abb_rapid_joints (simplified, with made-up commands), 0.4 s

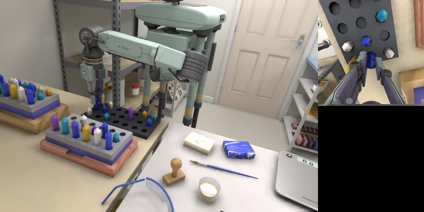R joints -45 109 69 121 62 97 21, 573 -131 965, 0 0 -100, 98 -21 0, 16. Torso joints 602. Base. Camera 1185 398 1370, -82 -34 -47, -42 90 9
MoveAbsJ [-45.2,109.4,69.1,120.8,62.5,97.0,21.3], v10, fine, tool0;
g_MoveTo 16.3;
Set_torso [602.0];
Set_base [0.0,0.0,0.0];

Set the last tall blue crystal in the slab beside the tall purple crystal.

MoveAbsJ [-43.2,112.6,68.0,107.9,61.1,102.3,25.7], v200, fine, tool0;
g_MoveTo 11.7;
Set_base [-0.1,0.0,0.0];
